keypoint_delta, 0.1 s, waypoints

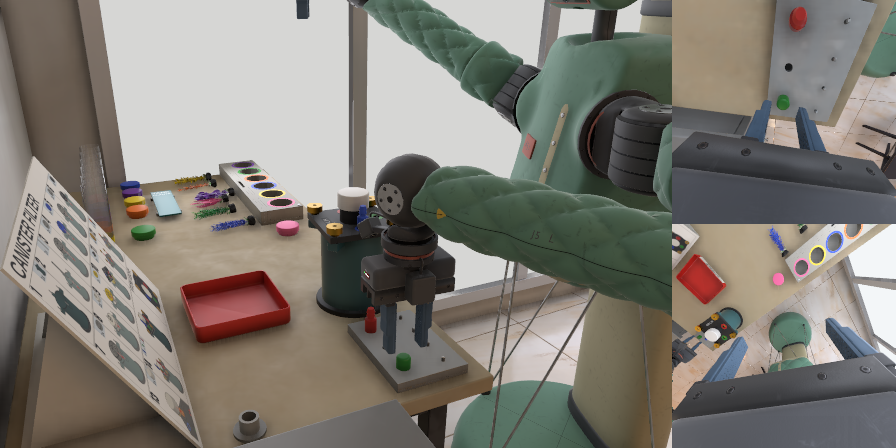R -63 22 1178, 0 100 0, -2 0 100, 110. L 89 422 645, 0 100 0, 95 0 33, 36. Base. Camera 481, 0 37 93, 100 1 0

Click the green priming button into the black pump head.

R500500499 L500520501500500497500500499 B500500500
